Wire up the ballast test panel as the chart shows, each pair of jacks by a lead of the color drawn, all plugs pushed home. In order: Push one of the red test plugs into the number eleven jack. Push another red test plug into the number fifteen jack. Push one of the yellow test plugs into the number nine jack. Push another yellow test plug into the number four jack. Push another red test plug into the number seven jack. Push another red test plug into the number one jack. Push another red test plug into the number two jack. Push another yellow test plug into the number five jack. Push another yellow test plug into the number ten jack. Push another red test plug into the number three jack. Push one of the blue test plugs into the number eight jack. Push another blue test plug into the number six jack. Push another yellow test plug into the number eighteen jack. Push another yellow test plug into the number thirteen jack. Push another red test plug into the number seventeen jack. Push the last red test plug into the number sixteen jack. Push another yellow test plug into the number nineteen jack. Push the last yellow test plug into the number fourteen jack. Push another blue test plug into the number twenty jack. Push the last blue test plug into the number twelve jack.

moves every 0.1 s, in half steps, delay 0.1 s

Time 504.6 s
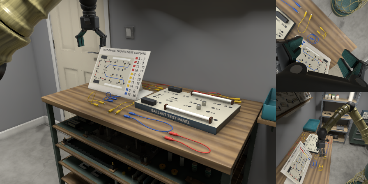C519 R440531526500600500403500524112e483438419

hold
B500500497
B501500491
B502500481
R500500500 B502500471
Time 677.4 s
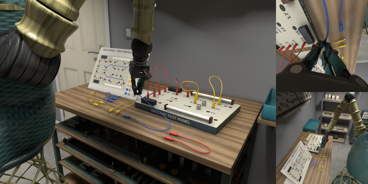C519 R498576488492593537402499479011e504418408

R528448516474570500500e354444576
R532448516473572504500e368462574
R538452518473572509500e390482573
R543458521473572511500e416498574
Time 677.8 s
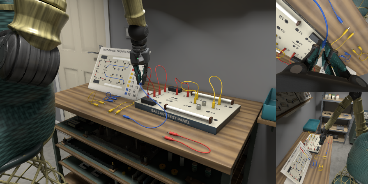C519 R504565491505598518405499531011e474406424

R551464524476574515500e446512572
R555470522477574516500e475522570
R558478521480572520500e504528563
R561484521485572523500e526534555
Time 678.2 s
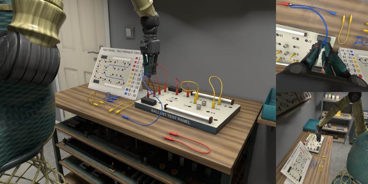C519 R516557496498600499436500577011e461408439

R561490521489570524500e544538543
R559494520491572525500
R556496517495572526500
R557496516500572526500
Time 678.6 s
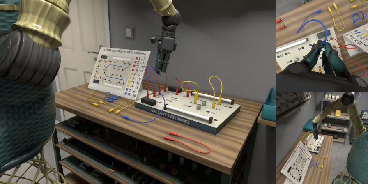C519 R529555500477597496486500599011e469416449

R553498514504572527500
R551500514508572527500
R547500516511572527500
R546502518515572524500
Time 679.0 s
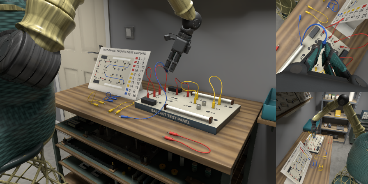C519 R540554504461591517539500592011e485421447

R542512516517572521500
R538524515521572519500e555508445
R527544513523572515500e561510437
R515566510524568511500e575520422
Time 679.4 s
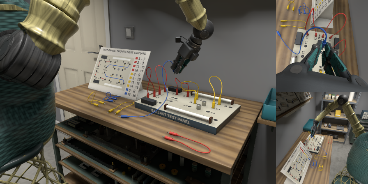C519 R549558508465580549581500558011e497424437

R505586503517550507500e584538431
R502600501511530502500e585556455
R501594503e571560480
R499578502501504498500e554552495
